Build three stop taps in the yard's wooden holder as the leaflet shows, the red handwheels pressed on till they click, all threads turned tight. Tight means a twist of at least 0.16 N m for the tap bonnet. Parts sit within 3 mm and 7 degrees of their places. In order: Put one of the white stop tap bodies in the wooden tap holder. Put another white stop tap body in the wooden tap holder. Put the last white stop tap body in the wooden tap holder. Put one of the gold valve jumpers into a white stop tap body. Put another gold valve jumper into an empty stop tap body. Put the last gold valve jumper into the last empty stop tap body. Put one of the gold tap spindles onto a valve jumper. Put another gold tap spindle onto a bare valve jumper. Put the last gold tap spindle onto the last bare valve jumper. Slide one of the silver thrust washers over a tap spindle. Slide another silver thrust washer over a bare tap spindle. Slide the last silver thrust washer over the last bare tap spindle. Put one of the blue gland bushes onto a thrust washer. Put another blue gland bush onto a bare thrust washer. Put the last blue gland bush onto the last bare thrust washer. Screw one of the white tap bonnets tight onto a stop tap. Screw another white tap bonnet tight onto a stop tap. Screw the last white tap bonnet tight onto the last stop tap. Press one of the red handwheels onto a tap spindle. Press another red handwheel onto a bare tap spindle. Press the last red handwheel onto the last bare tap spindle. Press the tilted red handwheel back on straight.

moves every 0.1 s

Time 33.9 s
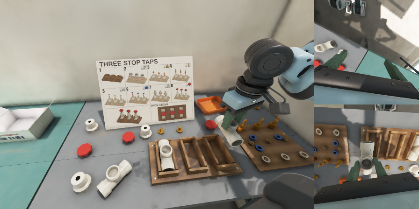C538 R558578317501600501407501462039e628536289 L419565252500600499407500462110e365530200

R480523474
R491525487
R497517496
R499506499
hold
hold
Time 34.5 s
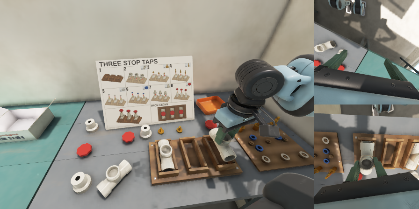C538 R555586312500600500407500463039e627538290 L419565252500600499407500462110e365530200

R500503500
R500507501499499500500
R500508501
R500507500
R500510500
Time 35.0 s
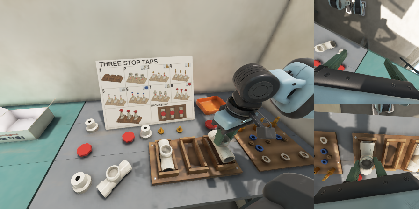C538 R555589312500600499407500462039e627539291 L419565252500600499407500462110e365530200

R500513500
R500514500
R500513500500500501500
R500508500
hold
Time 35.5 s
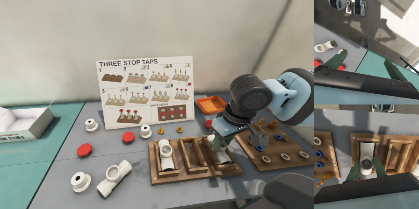C538 R555595312500600499407499462039e628541290 L419565252500600499407500462110e365530200

hold
R500501500500500500513
hold
hold
hold
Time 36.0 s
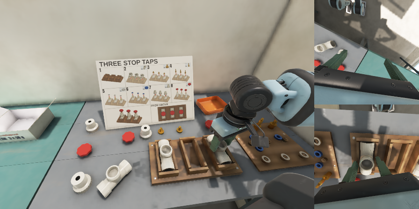C538 R555596312500600500407499462052e628541290 L419565252500600499407500462110e365530200

R500492500
R500479500
R491474498500502500505
R476478494500504500500e480484519
R462486490500506499500
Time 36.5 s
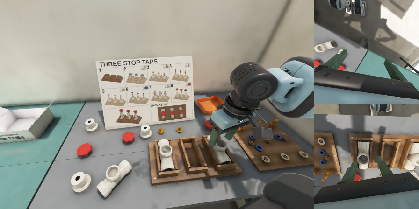C538 R552588311499600500407499464057e624537294 L419565252500600499407500462110e365530200

R454494488500508500500
R450500487499509500500
R449501487499509500500e452486531
R449500487500508500500
R450500488501508501500
